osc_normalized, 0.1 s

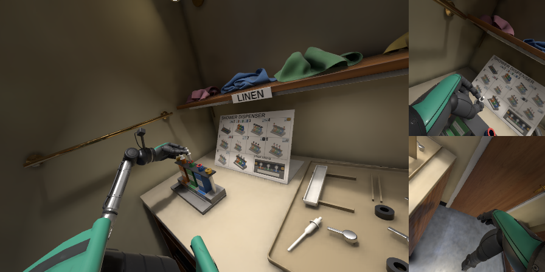R 448 -217 94, 0 0 -100, 100 1 0, 96, tips 15 -12 123, 21 106 124, 4 106 125, -13 107 122, -28 104 102. L 300 740 209, 83 -34 -44, -38 -92 -2, 2, tips 16 -34 124, 16 -57 125, 7 -45 63, -10 -43 56, -22 -42 50. Base. Head 67 9. Camera 177 86 437, 32 91 -27, 88 -39 -27

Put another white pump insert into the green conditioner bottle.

[0.000, 0.000, 0.000, 0.000, 0.000, 0.000, -1.00, 0.000, 0.000, 0.000, 0.000, 0.000, 0.000, 0.000, 0.000, 0.000, 0.000, 0.000, 0.000, 0.000, 0.000, 0.000, -0.001, 0.004, -0.013, 0.000, 0.000, 0.000, 0.99, 0.000, 0.000, 0.000, 0.000, 0.000, 0.000, 0.000, 0.000, 0.000, 0.000, 0.000, 0.000, 0.000, 0.000, 0.000, 0.000, 0.000, 0.000, 0.000, 0.000]
